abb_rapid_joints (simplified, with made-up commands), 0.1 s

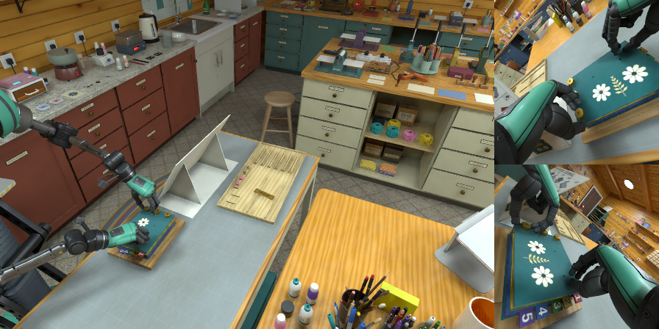R joints 28 14 -50 85 23 -31 5, 517 75 81, 32 28 -90, 66 62 43, 2, tips 15 39 124, 23 56 126, 6 56 126, -10 40 66, -21 39 60. L joints 9 43 -22 108 29 -62 23, 467 236 79, 0 1 -100, -99 13 0, 28, tips 15 -26 124, 24 -71 125, 6 -67 125, -10 -40 62, -22 -40 56. Torso joints 351. Base. Camera 988 -568 977, -12 78 -61, 99 17 1
T_ROB_R: MoveAbsJ [27.6,14.3,-49.5,85.3,22.6,-30.9,5.4], v10, fine, tool0;
T_ROB_R: g_MoveTo 2.3;
T_ROB_R: Set_thumb [14.7,38.7,123.8];
T_ROB_R: Set_index [23.4,55.8,125.5];
T_ROB_R: Set_middle [6.2,56.2,125.6];
T_ROB_R: Set_ring [-9.9,40.3,66.1];
T_ROB_R: Set_little [-21.2,39.2,59.9];
T_ROB_L: MoveAbsJ [8.8,42.6,-21.6,108.3,28.6,-61.6,23.3], v10, fine, tool0;
T_ROB_L: g_MoveTo 28.3;
T_ROB_L: Set_thumb [15.3,-25.8,124.1];
T_ROB_L: Set_index [23.5,-71.4,125.1];
T_ROB_L: Set_middle [6.4,-66.9,124.7];
T_ROB_L: Set_ring [-9.7,-39.9,62.4];
T_ROB_L: Set_little [-21.9,-39.8,56.4];
Set_torso [351.4];
Set_base [0.0,0.0,0.0];

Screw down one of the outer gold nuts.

T_ROB_R: MoveAbsJ [27.6,14.3,-49.8,84.3,22.7,-30.5,5.1], v60, fine, tool0;
T_ROB_R: g_MoveTo 15.8;
T_ROB_R: Set_thumb [13.0,25.3,127.2];
T_ROB_R: Set_index [23.4,55.1,125.5];
T_ROB_R: Set_middle [6.2,55.5,125.5];
T_ROB_R: Set_ring [-10.0,40.6,65.7];
T_ROB_R: Set_little [-21.3,39.3,59.5];
T_ROB_L: MoveAbsJ [9.1,30.4,-21.5,108.9,3.6,-78.7,49.6], v500, fine, tool0;
T_ROB_L: g_MoveTo 19.6;
T_ROB_L: Set_thumb [14.6,-30.2,124.1];
T_ROB_L: Set_index [23.3,-67.6,125.2];
T_ROB_L: Set_middle [6.4,-63.7,125.1];
T_ROB_L: Set_ring [-9.7,-39.9,66.5];
T_ROB_L: Set_little [-21.5,-38.6,59.3];
Set_base [0.1,0.1,0.0];
